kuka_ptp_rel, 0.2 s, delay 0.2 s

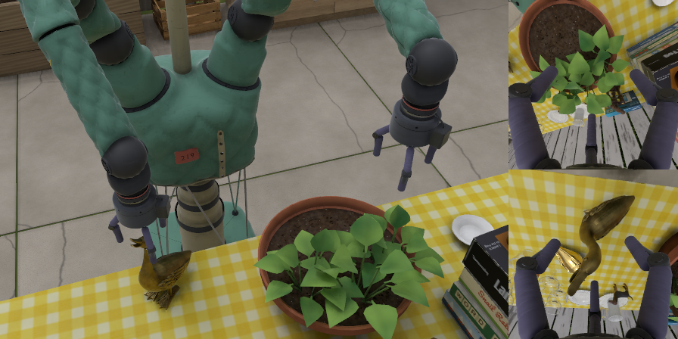R joints 0 25 15 103 -30 42 -15, 504 -198 219, 0 0 -100, -61 79 0, 94. L joints 5 30 5 72 -21 72 1, 605 310 377, 0 0 -100, 0 100 0, 102. Torso joints 255. Camera 1208 -186 1092, -68 22 -70, 30 95 0

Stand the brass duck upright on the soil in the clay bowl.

R: PTP_REL {A1 0.24, A2 0.33, A3 0.32, A4 -0.07, A5 -0.56, A6 -0.60, A7 0.41}
R: GRIP(27.0)
